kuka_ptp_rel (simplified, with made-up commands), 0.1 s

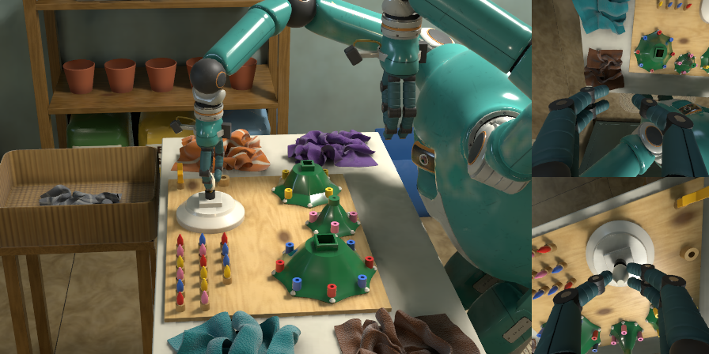R joints 138 41 -112 73 122 -72 155, 595 -59 864, 0 -1 -100, -25 -97 1, 19, tips 0 -19 146, 12 16 146, -12 17 146. L joints 51 132 17 100 -40 115 -55, 317 352 1169, 0 0 -100, 0 -100 0, 31, tips 0 25 145, 12 -24 147, -12 -23 146. Torso joints 359. Base. Camera 631 1543 1714, -9 -88 -47, -100 9 1

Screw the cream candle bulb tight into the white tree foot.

R: PTP_REL {A1 -1.04, A2 0.34, A3 2.08, A4 0.11, A5 -1.68, A6 -1.16, A7 -10.45}
R: GRIP(23.2)
L: PTP_REL {A1 0.09, A2 -0.10, A3 -0.06, A4 0.01, A5 -0.06, A6 0.06, A7 0.00}
L: GRIP(31.5)
